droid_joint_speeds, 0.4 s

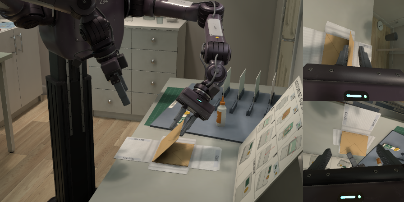R joints 126 46 -122 122 -50 11 109, 456 -90 204, 20 34 -92, -86 51 0, 110. L joints 83 38 -101 81 -38 29 -76, 566 31 97, 2 -73 -68, -62 -54 56, 24. Torso joints 735. Base. Camera 1375 -699 600, -74 57 -36, 61 79 2

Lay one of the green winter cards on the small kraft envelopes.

[0.00, 0.00, 0.00, 0.00, 0.00, 0.00, 0.00, 0.00, -0.07, -0.13, -0.09, -0.38, 0.04, 0.19, -0.17, 0.78, 0.000, 0.000, 0.000, 0.000]
